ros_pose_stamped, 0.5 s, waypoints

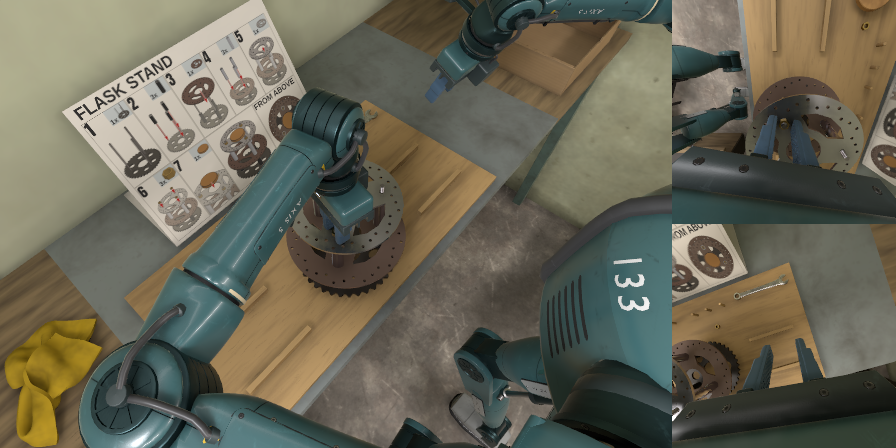R 460 -272 213, 37 -3 -93, -10 -99 -1, 32. L 414 52 195, -1 0 -100, 97 -23 -1, 21. Base. Camera 186 280 724, 38 -37 -85, -74 -67 -3
right_pose: {position: {x: 0.4601, y: -0.2720, z: 0.2127}, orientation: {x: 0.981, y: -0.051, z: 0.189, w: 0.007}}
right_gripper: {position: 0.0325}
left_pose: {position: {x: 0.4144, y: 0.0523, z: 0.1946}, orientation: {x: -0.783, y: -0.622, z: 0.004, w: 0.003}}
left_gripper: {position: 0.0209}
base: {forward: 0.0000, left: 0.0000, turn_left: 0.000}

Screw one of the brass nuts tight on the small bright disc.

left_pose: {position: {x: 0.4143, y: 0.0526, z: 0.1945}, orientation: {x: -0.933, y: -0.359, z: 0.003, w: 0.005}}
left_gripper: {position: 0.0000}
base: {forward: -0.0001, left: 0.0002, turn_left: 0.000}
